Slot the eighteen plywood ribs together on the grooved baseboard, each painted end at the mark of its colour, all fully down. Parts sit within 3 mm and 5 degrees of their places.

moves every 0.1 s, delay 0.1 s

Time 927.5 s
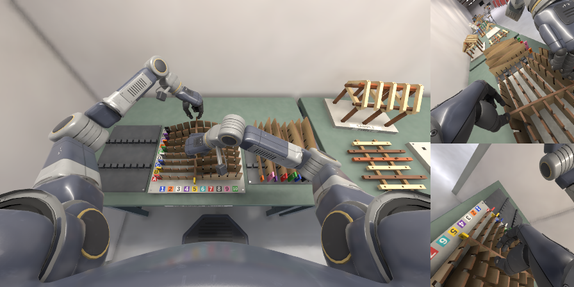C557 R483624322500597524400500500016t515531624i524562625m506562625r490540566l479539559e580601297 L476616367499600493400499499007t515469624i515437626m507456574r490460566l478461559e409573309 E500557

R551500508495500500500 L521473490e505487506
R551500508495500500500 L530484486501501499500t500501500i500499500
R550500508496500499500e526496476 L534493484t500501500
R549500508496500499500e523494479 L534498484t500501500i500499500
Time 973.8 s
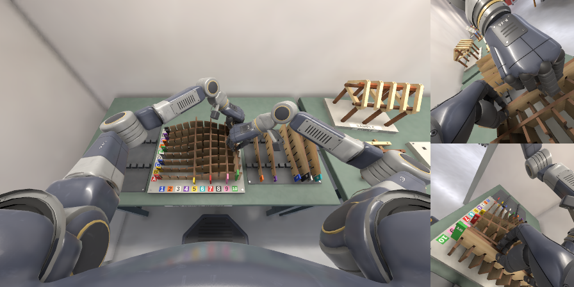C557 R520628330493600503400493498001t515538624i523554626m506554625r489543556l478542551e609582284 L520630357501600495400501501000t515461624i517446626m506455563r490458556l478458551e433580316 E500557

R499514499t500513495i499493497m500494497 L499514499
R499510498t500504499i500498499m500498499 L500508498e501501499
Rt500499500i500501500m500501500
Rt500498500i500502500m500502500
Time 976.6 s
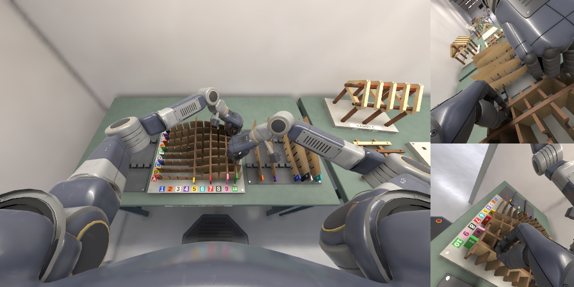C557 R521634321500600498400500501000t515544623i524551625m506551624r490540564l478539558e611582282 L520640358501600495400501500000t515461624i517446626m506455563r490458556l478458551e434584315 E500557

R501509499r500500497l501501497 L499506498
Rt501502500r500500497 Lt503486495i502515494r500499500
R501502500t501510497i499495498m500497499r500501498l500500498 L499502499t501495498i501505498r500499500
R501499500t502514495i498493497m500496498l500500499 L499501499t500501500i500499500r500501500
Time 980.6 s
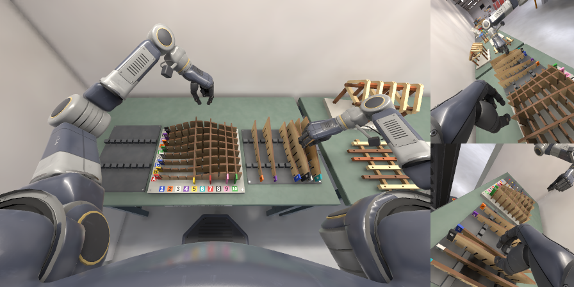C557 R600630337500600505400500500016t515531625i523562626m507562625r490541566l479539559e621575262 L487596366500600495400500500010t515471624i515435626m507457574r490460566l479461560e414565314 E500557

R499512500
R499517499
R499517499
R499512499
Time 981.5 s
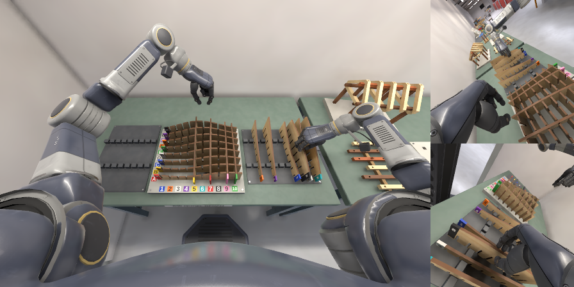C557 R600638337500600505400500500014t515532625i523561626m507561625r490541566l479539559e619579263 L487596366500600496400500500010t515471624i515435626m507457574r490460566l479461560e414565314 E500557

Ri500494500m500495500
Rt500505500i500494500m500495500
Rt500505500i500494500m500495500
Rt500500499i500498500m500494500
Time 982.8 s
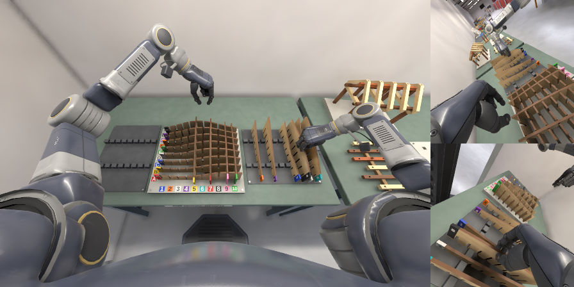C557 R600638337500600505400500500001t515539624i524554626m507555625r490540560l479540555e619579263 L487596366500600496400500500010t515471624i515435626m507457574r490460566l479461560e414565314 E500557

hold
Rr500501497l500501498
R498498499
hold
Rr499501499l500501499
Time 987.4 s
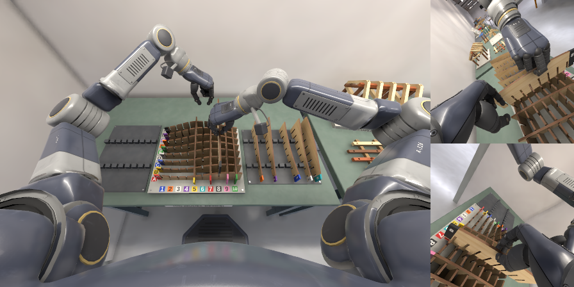C557 R502602333495599513400494501001t515539624i524554625m507555625r490543556l478541551e603556301 L487596366500600495400500500010t515471624i515435626m507457574r490460566l479461560e414564314 E500557

R500512498498500499500 L525497499
R500514498498501499500 L534497500
R501512499498501499500 L535500500500500501500t501499500i500501500
R500507499 L524508499
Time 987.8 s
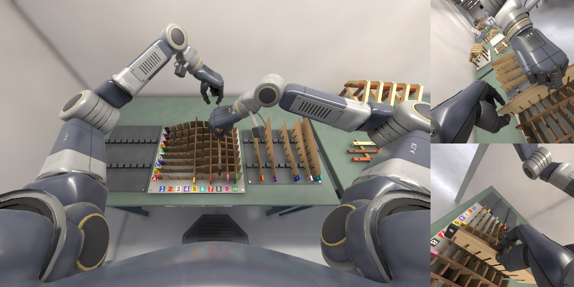C557 R503608333496599510400496502001t515539624i524554625m507555625r490543556l478541551e602558301 L500596366500600495400500500010t515471624i515436626m507457574r490460566l479461560e423563318 E500557

R500502498 L509515498e506505501
L499519499t500496499i500506498m500500499r500500499l500500499e500508499
L497519498t500501500i500501500m499500500r500500501l500501500e498508498
L499518499t500496499i501505499r500500499l500500499e500509498
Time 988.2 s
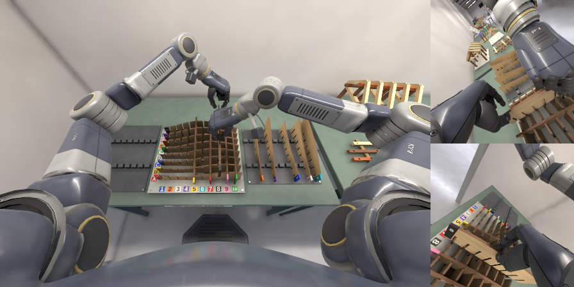C557 R503608332496599510400496502001t515539624i524554625m507555625r490543556l478541551e602559301 L502602366499600495400499500006t515469624i516439625m507457574r490460565l479461559e424565318 E500557

L500516499t500500501i500499501m500500501r500500501l500500501
L500510499t500497499i500503499m501500500r500500499l500499500
Lt499501501i499498501r500500501
R499499499 Lt500501500
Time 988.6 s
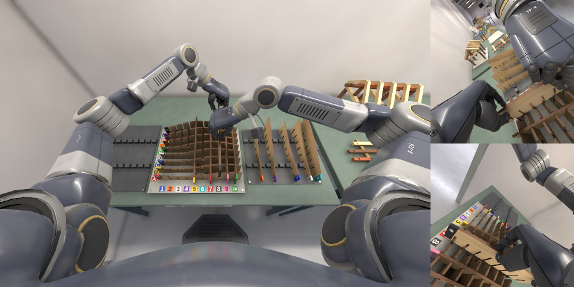C557 R503608332496599510400496502001t515539624i524554625m507555625r490543556l478541551e602559301 L502608366500600495400500500003t515467624i516441625m507457574r490460566l478461560e424568317 E500557

L499499498t500498501i500502501m499500500l501500500
Lt500495500i501506500
Li501507499
Lt500495500i501507500
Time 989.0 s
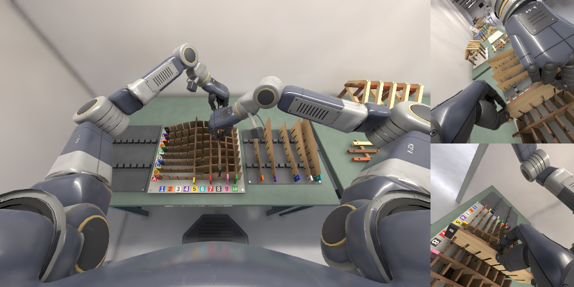C557 R502608333496599510400496502001t515539624i524554625m507555625r490543556l478541551e602559301 L502608366500600495400500500000t515465624i516443626m506457574r490460566l479460559e424568317 E500557

Lt500496500i501506500
Lt500497499i500504499
Lt501489496i502511495m500500498r500500498l500500498
Lt502481492i503516492m501500497r500500497
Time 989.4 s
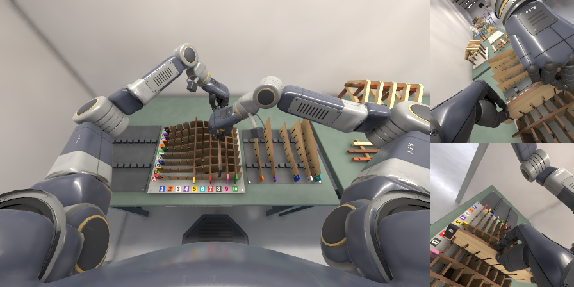C557 R502608333496599510400496502001t515539624i524554625m507555625r490543556l478541551e602559301 L502608366500600495400500500000t515464625i516447626m506457574r490460566l479460559e424568317 E500557

Lt502479491i503517491l500500497
Lt502479492i503520491m500500497r500500497
L500500498m500500497r500500497l500500498
Lt500481493m500500497r500500497l501500498
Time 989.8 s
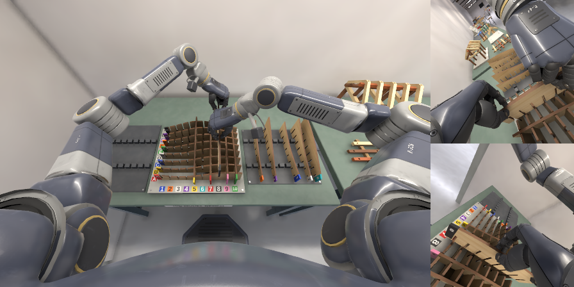C557 R502608332496599510400496501001t516539624i524554625m507555625r490543556l478541551e602559301 L502608367500600495400500500000t517461624i520446626m506457570r490460563l479460556e424568317 E500557

Lt501481493m500500497r500500497l501499498
hold
Lm500500497r500500497l500500498
hold
Lt503481492m500500497r499499498l500500498
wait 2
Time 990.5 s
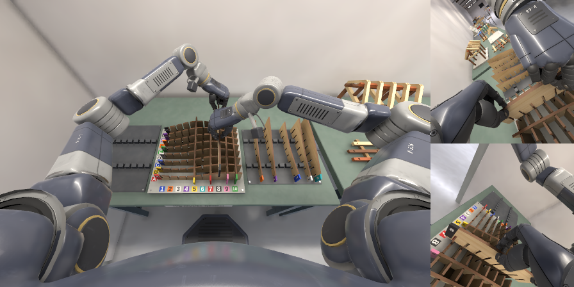C557 R502608333496599510400496502001t516539624i524554625m507555625r490543556l478541551e602559301 L502608366500600495400500500000t516461624i518446626m506457564r490460558l479460552e424568317 E500557

R499501500501501499500t502519493 L499500499500501498500m500498499r500499499l500499499
R498503500501501497500 L499503499501501497500
R499510500 L498511499
R499517500 L499517499i502521490r500498499
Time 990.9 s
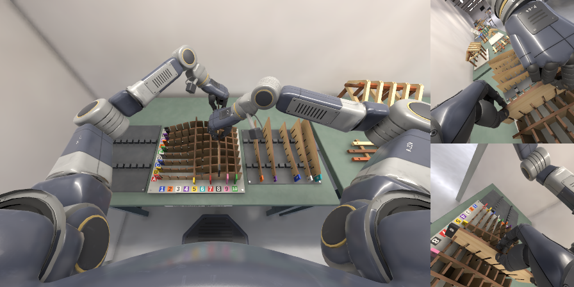C557 R502609333499599510400499502001t515539624i524554625m507555625r490543556l478541551e601558302 L502609367502600496400502500000t516461624i518446626m506455563r490459557l478459551e423570317 E500557

R500521499 L500521498
R500522499 L500522498
R500522500e498511500 L499521500
R500520500e498509500 L500520500
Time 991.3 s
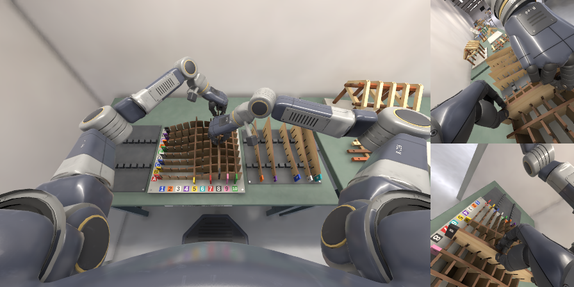C557 R502619333499599510400499502001t515538624i524554625m507555625r490543556l478541551e601563302 L502618367502600496400502501000t515462624i516447625m506455563r490457556l478459551e423575316 E500557

R500517500e500508499 L500518500
R500516500e499509499 L499516499
R500515499e498507500 L500515499
R500513499t501515495i498492497m499493497 L500514499
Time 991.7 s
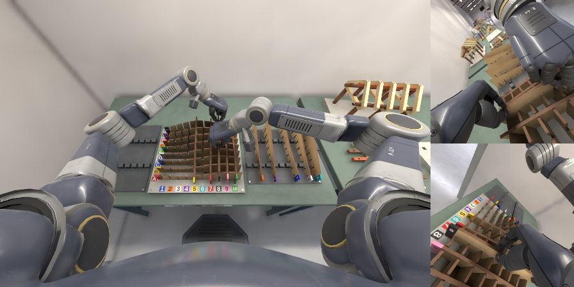C557 R502626333499599510400499502001t515539624i524554625m507555625r490543556l478541551e600566302 L502626367502600496400502501000t515462624i516447625m506455563r490457556l478459551e424578315 E500557

R500508499t500505498i499497499m500498499 L499508499
R500502500t500499500i500501500m500501500
Rt500498500i500502500m500502500
Rt500497500i500503500m500503500
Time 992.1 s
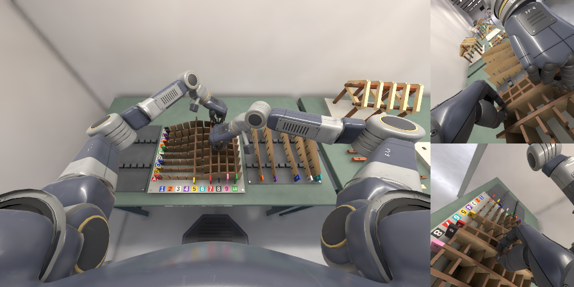C557 R502629333499599510400499502004t515537624i524556626m507556625r490543556l478541551e600568302 L502629367502600496400502501000t515462624i516447625m506455563r490457556l478459551e425580314 E500557

Rt500496500i500504500m500504500
hold
Ri500503500r500498502l500500502
Rr500499504l501497503
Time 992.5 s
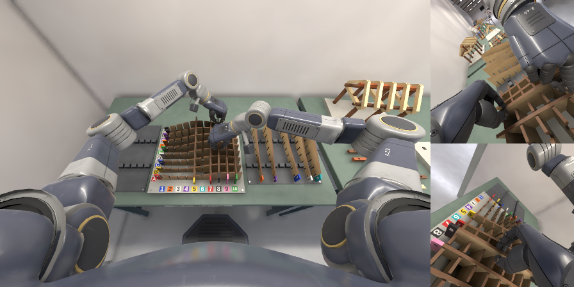C557 R502629333499599510400499502012t515533624i524560626m507560625r490543556l478541551e600568302 L502629367502600496400502501000t515462624i516447625m506455563r490457556l478459551e425580314 E500557

Rr500497505l501498505
Rr500499506l500499502
Rm499500500l500500502
Rr500500504l500500502
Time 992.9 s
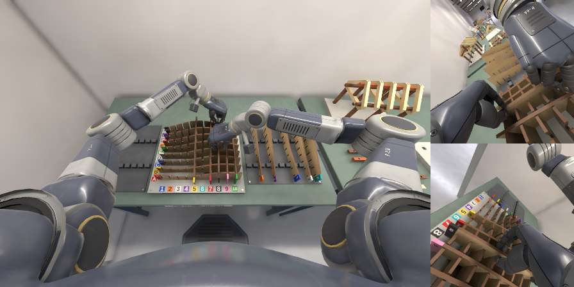C557 R502629333499599510400499502013t515533624i524561626m507561625r490540562l478539555e600568302 L502629367502600496400502501000t515462624i516447625m506455563r490457556l478459551e425580314 E500557

hold
Rr500500502l501500502 Lt505480492i504520491
R499498498l501500502
R500490497r500500501
R500483494t500501500i500499500
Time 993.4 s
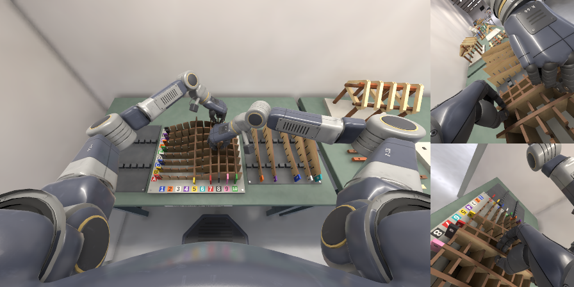C557 R502628333499599510400499502013t515533624i524561626m506561625r490540566l479539559e600568302 L502629367502600496400502501000t515462624i516447625m506455563r490457556l478459551e425580314 E500557

R500487487501499500500t500505499i499496499m500498499
R500496481502499500500t500503500i500496500m500497500
R501500479502499499500t500503499i500498499m500498499
R500500479502499499500t501507498i500496499m500496499r500500498l500500498e505495497
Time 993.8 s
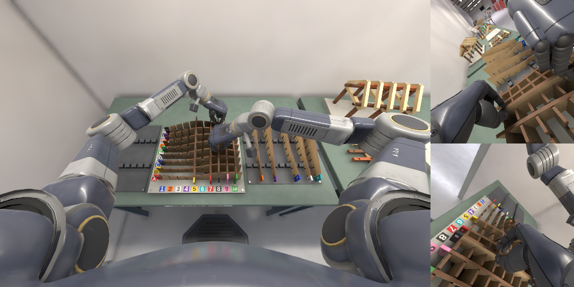C557 R503624326499599513400499501006t515536624i524557625m506558625r490540566l479539559e603565300 L502629367502600496400502501000t515462624i516447625m506455563r490457556l478459551e425580314 E500557

R500504483501499499500t500503500i500495500m500496500r500500501l500500501e502496499
R500508488i500497501r500500501l500500501 L500500499
R500511493500499500500t499500502i500496501m500497501r500500501 L500504499
R500512496t499502501m500496501 L500509499500499500500
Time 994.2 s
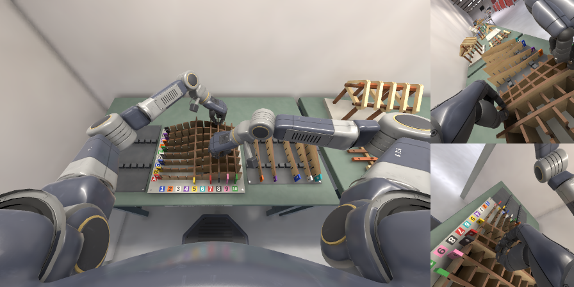C557 R503627321500599514400500500000t515540624i524554626m506555625r490540566l478539560e603564299 L502629367502600496400502501000t515462624i516447625m506455563r490457556l478459551e425580314 E500557

R500512499t500504500m501500500 L500511499e503501501
R500511499t501505498i499496498m500497498r500500499l501500499 L500510499
R500512499t501511495i498493497m500495496r500500497l501500497 L499510499
R500512499t502517492i497490495m499491495 L500509499
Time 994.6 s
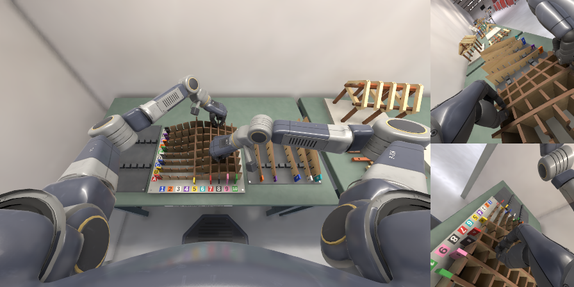C557 R503632321499599514400500499000t515542624i524551626m506554625r490540566l479539559e603568299 L502633367502600496400502500000t515462624i516447625m506455563r490457556l478459551e425581314 E500557

R501509499t502515493i498491496m499492496r500500497l501500497 L500506499
Rt503514493r500500497l501501497 Lt503485495i503515494
R502502500r500500497 L500502499t501495498i501505498
R502499500t503514494l500500498 L500501499t500501500i500499500
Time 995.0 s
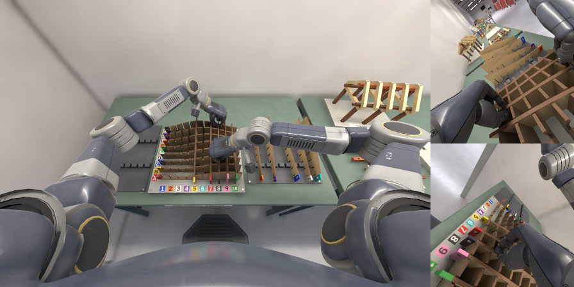C557 R502633321499599514400499499000t514544622i524549625m506552624r490540562l479540555e603569299 L503635368503600496400503500000t515462624i517447626m506455563r490457556l478459551e426582314 E500557

R502495500t502509497i498496498m500496498r500501500l500499500 L500500499t500502500i499498500
R501492499t501498501i500503500m500501500r500500502l500499503 L500499499t500503500i499497500
R501490499t501487502i501511501m500509501l500500504 L500498498t500504500i499496500
R500491498t501487502r500500502l500500503 L500497498
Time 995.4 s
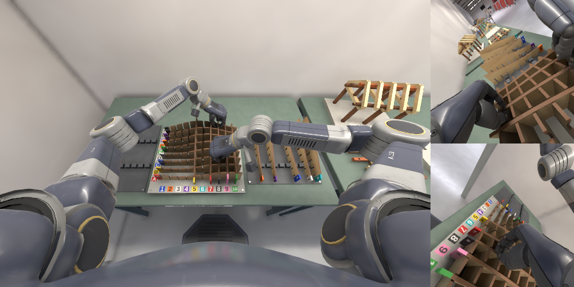C557 R503631321500599514400500499000t515544623i524552625m506553624r490540562l479539556e603568298 L502635367502600496400502500001t515465624i516444626m506455563r490457556l478459551e426582313 E500557

Ri500509500r500500502l500500502 Li499496500m500500502r500501502l500501501
R499498499r500500502l500500502 Lm500502504r500501504l500501503
Rr500500502 Lm500502508l500501503
Rr500500502 Li500499500m500501504r500501506l501501505
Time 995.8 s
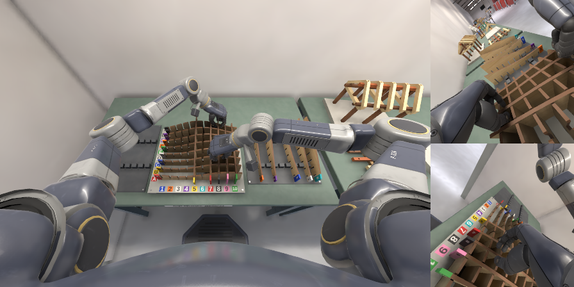C557 R503629321500599514400500499015t515532625i524562625m506562626r490540565l479539559e603567299 L502634367502600496400502500004t515467624i515440626m506456566r490458559l478460553e425582313 E500557

Lm500500502l500501503
Lm500500502r500501505l500500503
Ll500500502
hold
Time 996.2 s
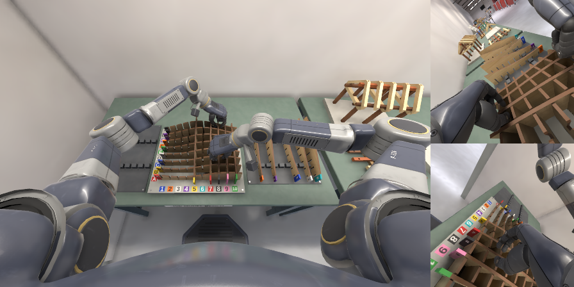C557 R503629321500599514400500499016t515531625i524562625m506562626r490540566l478539560e603567299 L502634367502600496400502500004t515467624i516439626m507457570r490460564l478460557e425582313 E500557

R502493499e502493500 L499492499t500502500i500498500m500500502r500500501
R506482500 L499478499m500500502l501500501
R518478503 L500466499m500500502
R535485505499500500500 L499459498m500500502
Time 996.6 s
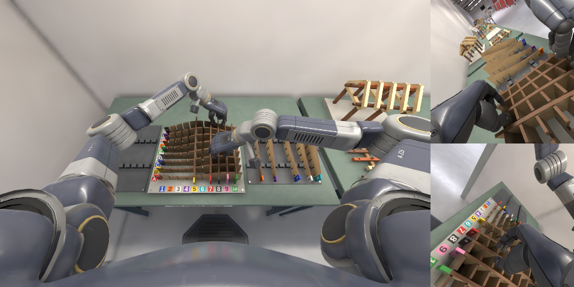C557 R505625321500599514400500499016t515531625i524562625m506562626r490540566l478539560e605564298 L502628367502600496400502500007t515469624i516437626m507457573r490460566l479461559e425580314 E500557

R546492507 L492461498t500501500e493480505
R550497509498501500500 L480469499
R550500509e519503465 L468481499499500501500
R548500509498500499500e515503469 L460491499
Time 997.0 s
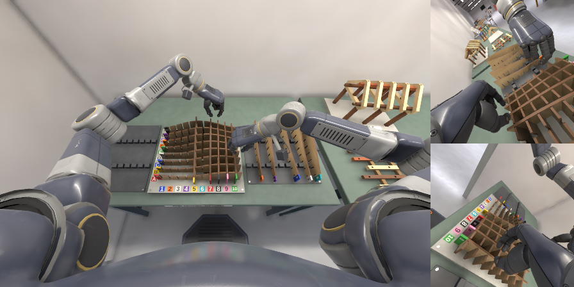C557 R527622326499599511400499500016t515531625i524562625m506562626r490540566l478539560e617564280 L494613367501600496400501500008t515470624i516437626m507457574r490460566l479460559e418573314 E500557

R548500509e512504471 L457497499i500499500
R549500509499500500500e509503474 L457500498
R550500509498500500500e507500479 L457500498
R550499509 L458500498
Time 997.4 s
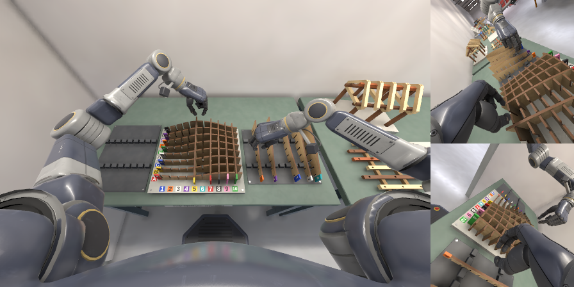C557 R550622330499600509400499500016t515531625i524562625m506562626r490540566l478539560e622565267 L476612367501600495400501499008t515470624i516436626m507457574r490460566l479460559e408573309 E500557

R550499509499500499500 L458500499i499500500
R549500509498500499500e502499493 L458500499e485497491
R549500509498500499500e501496498 L457499499500501501500
R549499509498500499500e501496499 L457499499
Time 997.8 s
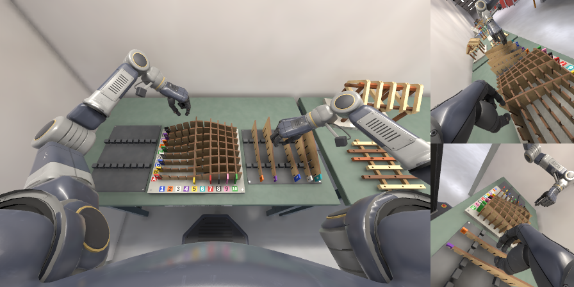C557 R569622334499600507400499500016t515531625i524562625m506562626r490540566l478539560e623566263 L460612367501600495400501500008t515470624i515436626m507457574r490460566l479460559e402573305 E500557

R547504509e499501504 L458499499499500501500t500501500
R545511508499500499500e498503507 L458499499
R534524506e496510510 L458499499
R517538503499500500500e494518509 L458500498
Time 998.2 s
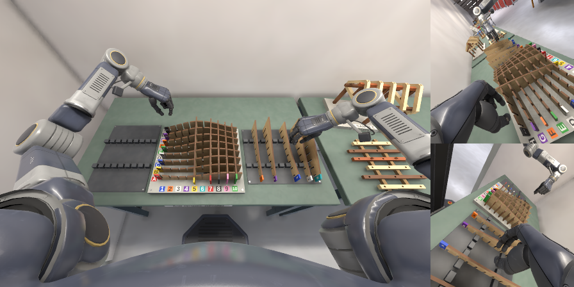C557 R589625338500600505400500501016t515531625i524562625m506562626r490540566l478539560e623566263 L441612367500600495400500500009t515471624i515436626m507457574r490460566l479460559e396572301 E500557

R505542500e494519507 L461500498i500499499
R500535499500500499500 L465499499
R499522499 L476499499500500501500i500499500
R500509499 L489499498
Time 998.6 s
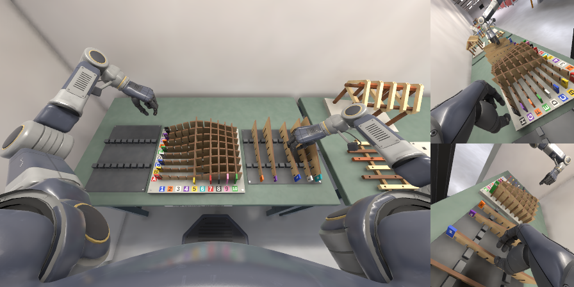C557 R592642338500600504400500500016t515531625i524562625m506562626r490540566l478539560e621574265 L425612367500600494400500500010t515471624i515436625m507457574r490460566l479460559e393570298 E500557

hold
R500499499
hold
hold
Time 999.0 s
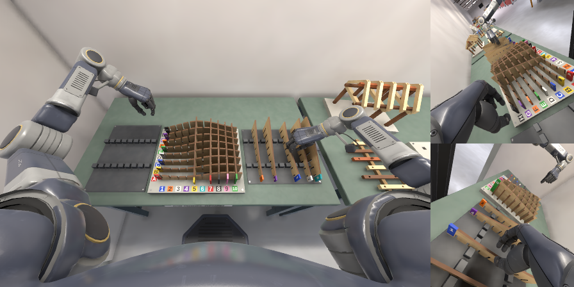C557 R592643338500600504400500500016t515531625i524562625m506562626r490540566l478539560e620575265 L424612367500600494400500500010t515471624i515435625m507457574r490460566l479460559e393569298 E500557

L500500499
hold
L501500499
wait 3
R499508500
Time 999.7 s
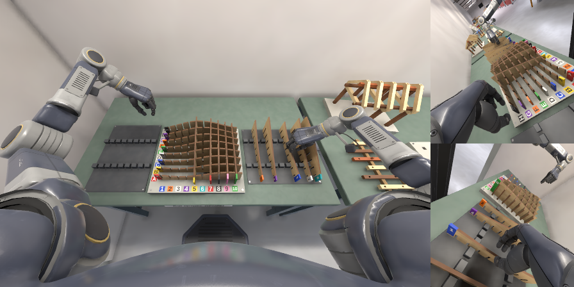C557 R592643338500600504400500500016t515531625i524562625m506562626r490540566l478539560e620575265 L424612367500600494400500500010t515471624i515435625m507457574r490460566l479460559e393569298 E500557

R499516501
R500519501
R500516500
R500509499
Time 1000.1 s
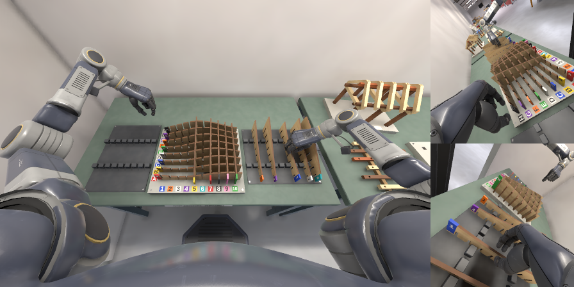C557 R592648339500600504400500500016t515531625i524562625m506562626r490540566l478539560e619578267 L424612367500600494400500500010t515471624i515435625m507457574r490460566l479460559e393569298 E500557

hold
hold
Rt500505500i500497501m500495500
Rt500506500i500496501m500494500
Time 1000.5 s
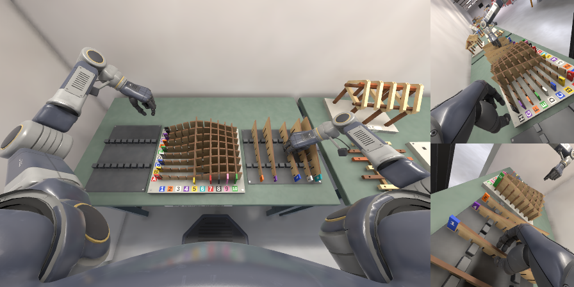C557 R592651339500600504400500500016t515531625i524562625m506562626r490540566l478539560e618579267 L424612367500600494400500500010t515471624i515435625m507457574r490460566l479460559e393569298 E500557

Rt500506500i500495500m500494500
Rt499506499i500492499m500494499
Rt499505499i500493499m500494499
Rt499500500i500494500m500499500
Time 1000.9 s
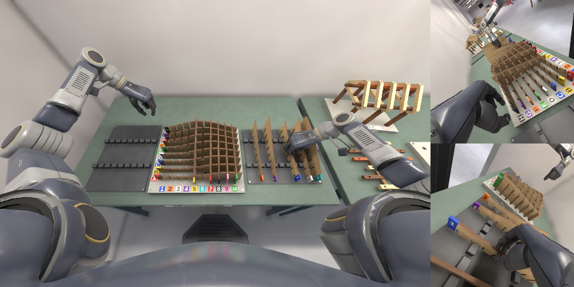C557 R592651339500600504400500500004t515537625i524556626m506555626r490540566l478539560e618579267 L424612367500600494400500500010t515471624i515435625m507457574r490460566l479460559e393569298 E500557

Rt501506498i499498499m500497498
Rt501514495i498496497m500494496r500501498l500500498
Rt502521492i497493496m499491495r500500497l501500497
Rt502521492i498491496m499491495
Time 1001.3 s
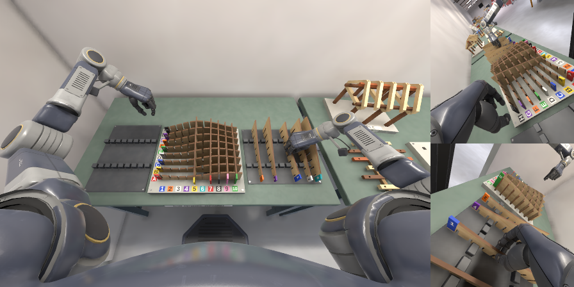C557 R592651339500600504400500500001t515538624i524555625m506555625r490540564l479539558e618579267 L424612367500600494400500500010t515471624i515435625m507457574r490460566l479460559e393569298 E500557

Rm499490495r500500497l501501497
Rr500500497
Rl500500498
Rr500500497l500500498
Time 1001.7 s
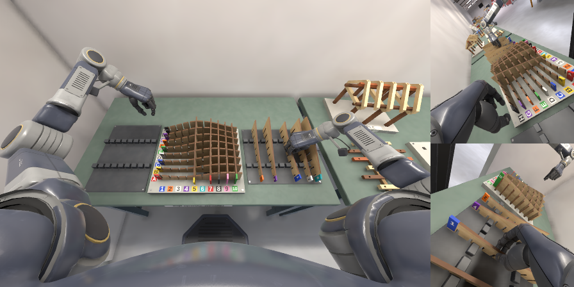C557 R592651339500600504400500500001t515539624i524555625m506555625r490540561l479540555e618579267 L424612367500600494400500500010t515471624i515435625m507457574r490460566l479460559e393569298 E500557

hold
R500497499r500501497l500501498
R499489499e503490502
R499478499e504488500
R500466498502499502500t503519492r499501498l500501498e506486495
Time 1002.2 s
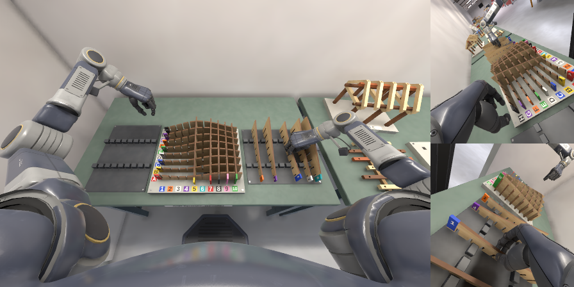C557 R592649339500600504400500500001t515539624i524555625m506555625r491541558l479541553e619578267 L424612367500600494400500500010t515471624i515435625m507457574r490460566l479460559e393569298 E500557

R501457498503499504500e507484492
R500450499503500504500e507481494
R499446499r500502499e506477495
R496445499e505475498
